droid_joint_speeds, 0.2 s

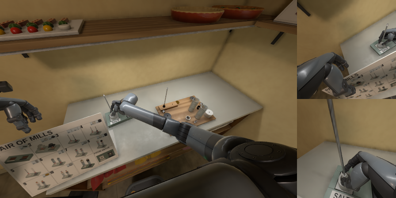R joints 35 13 -46 80 34 -48 57, 605 112 83, -18 58 -79, 98 15 -11, 4, tips 17 29 123, 24 56 125, 6 45 64, -14 43 56. L joints 57 115 -54 114 -78 72 -146, 433 356 338, -34 -9 -94, -90 -26 35, 59, tips 17 -9 124, 27 -85 125, 6 -85 125, -16 -85 121. Torso joints 772. Base. Head -16 47. Camera 127 -22 677, 66 -19 -73, -28 -96 0

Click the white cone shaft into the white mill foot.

[-0.01, -0.01, -0.01, -0.03, 0.00, 0.03, -0.01, 1.00, 0.000, 0.000, 0.000, 0.000, 0.000, 0.000, 0.000, 0.000, 0.000, 0.000, 0.000, 0.000, 0.00, 0.01, 0.00, 0.01, 0.00, 0.00, 0.00, 0.38, 0.000, 0.000, 0.000, 0.000, 0.000, 0.000, 0.000, 0.000, 0.000, 0.000, 0.000, 0.000, 0.000, 0.000, 0.000, 0.00, 0.00, 0.00]
